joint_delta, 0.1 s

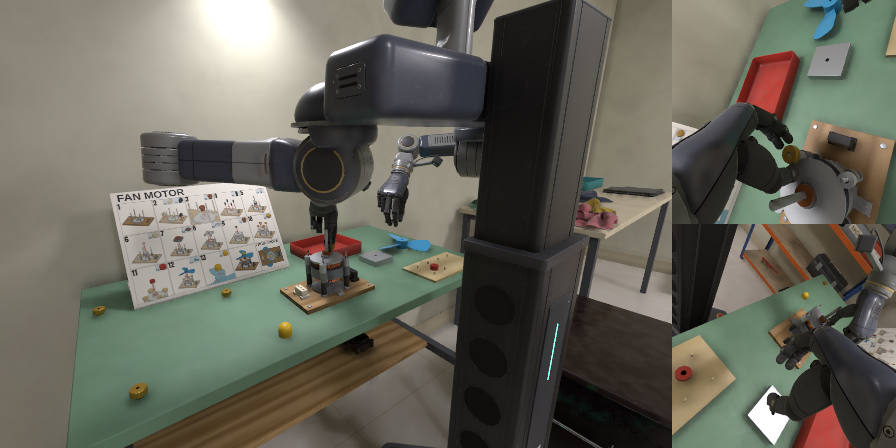R joints 72 96 -91 112 131 -75 -76, 319 -193 152, 0 0 -100, -34 94 0, 40, tips 15 19 124, 24 74 125, 6 74 125, -10 41 66, -21 39 59. L joints 34 92 -95 126 61 -68 56, 357 32 114, -5 11 -99, -75 65 11, 27, tips 15 -26 124, 24 -68 126, 6 -68 125, -10 -41 66, -21 -39 59. Torso joints 528. Base. Camera -312 503 388, 78 -58 -26, -60 -80 -2

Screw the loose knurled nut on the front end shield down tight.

R501502499501502502499499t500500500i500500500m500500500r500500499l501500500 L478464513506458424575500t500500500i500499500m500499499r500500500l501500499 B500500500
